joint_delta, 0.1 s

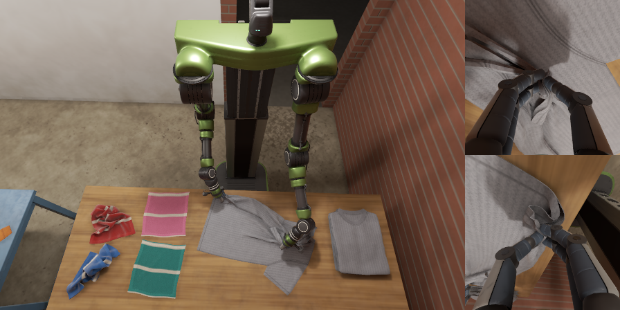R joints -1 -30 97 42 -32 142, 287 -142 829, -2 26 -96, -97 -26 -5, 0, tips 0 -7 146, 12 4 147, -12 6 148. L joints 8 13 58 48 -55 88, 577 220 834, 14 0 -99, 52 -85 8, 0, tips 0 10 146, 12 -4 147, -12 -5 148. Torso joints 814. Base. Camera 752 -91 2293, -46 1 -89, 1 100 0

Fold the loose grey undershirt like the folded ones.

R523507536469435497500t500529482i500477488m500474486 L501471584471470560500t500470482i500523487m500524486 B500500500
